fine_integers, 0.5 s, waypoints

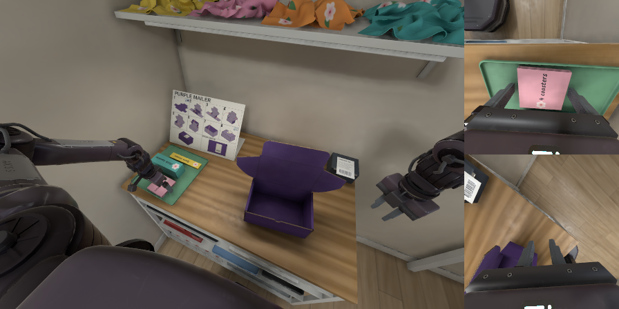R 528 -280 219, 0 0 -100, -73 -69 0, 30. L 385 533 20, 15 -1 -99, 8 100 0, 110. Base. Camera 127 35 726, 61 29 -74, 43 -90 0
52755,-28012,21897,-28833,12423,65,3002,38456,53287,1965,1195,29854,-50,10996,0,0,0

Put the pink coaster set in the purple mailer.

52787,-27992,21879,-28837,12424,72,3002,38480,53266,2017,1195,29814,-19,10197,6,-6,-5
